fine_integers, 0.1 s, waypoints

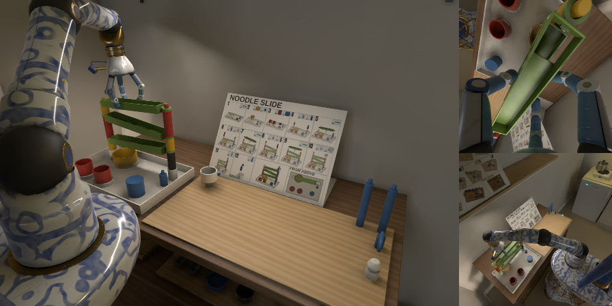R 545 324 257, 1 -10 -99, 100 -1 1, 61, tips 0 -42 147, 32 19 146, -31 19 146. Base. Camera -151 -484 554, 78 45 -44, 50 -87 0
54483,32429,25656,21760,21549,-1005,6145,0,-4234,14686,3170,1923,14625,-3146,1901,14643,0,0,0

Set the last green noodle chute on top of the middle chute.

54477,32423,25634,21755,21548,-1002,8294,0,-5334,14686,4370,2523,14625,-4346,2501,14643,-20,-41,-3
